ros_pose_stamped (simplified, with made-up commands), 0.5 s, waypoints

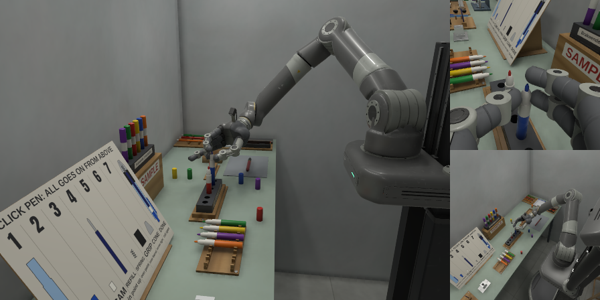R 565 -99 145, 39 86 -32, 91 -40 3, 8, tips 0 -15 176, 30 9 176, 0 16 178, -30 95 176. Base. Camera 365 950 522, 15 -94 -32, -99 -15 -1
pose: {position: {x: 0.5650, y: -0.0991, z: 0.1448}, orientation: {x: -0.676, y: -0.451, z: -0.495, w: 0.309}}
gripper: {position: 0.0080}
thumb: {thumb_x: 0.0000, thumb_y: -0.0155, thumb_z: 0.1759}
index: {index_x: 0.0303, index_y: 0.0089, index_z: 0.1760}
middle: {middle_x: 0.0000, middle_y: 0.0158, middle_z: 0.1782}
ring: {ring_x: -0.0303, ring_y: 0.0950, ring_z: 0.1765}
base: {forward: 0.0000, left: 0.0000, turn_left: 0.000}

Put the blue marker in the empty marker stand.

pose: {position: {x: 0.5653, y: -0.0991, z: 0.1336}, orientation: {x: -0.676, y: -0.451, z: -0.494, w: 0.308}}
gripper: {position: 0.0000}
thumb: {thumb_x: 0.0000, thumb_y: -0.0105, thumb_z: 0.1739}
index: {index_x: 0.0303, index_y: 0.0085, index_z: 0.1759}
middle: {middle_x: 0.0000, middle_y: 0.0059, middle_z: 0.1742}
ring: {ring_x: -0.0303, ring_y: 0.0949, ring_z: 0.1765}
